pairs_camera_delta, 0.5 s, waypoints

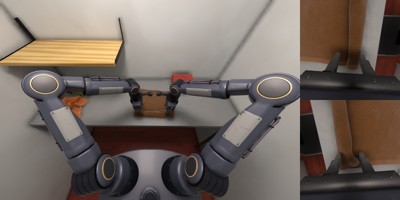R 114 58 704, -15 56 82, 4 -82 57, 47. L -61 55 705, 15 57 81, -4 82 -57, 50. Base. Head 0 52. Camera 1467, 0 -61 -79

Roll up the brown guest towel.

R: position x=+1 y=+14 z=-12 rotation rx=+8.8 ry=-0.9 rz=+0.7 grip=+3 | L: position x=-1 y=+14 z=-11 rotation rx=+8.8 ry=+1.7 rz=-0.8 grip=+1 | base forward=+0 left=+0 turn_left=+0.0 | head pan=+0.2 tilt=-0.1
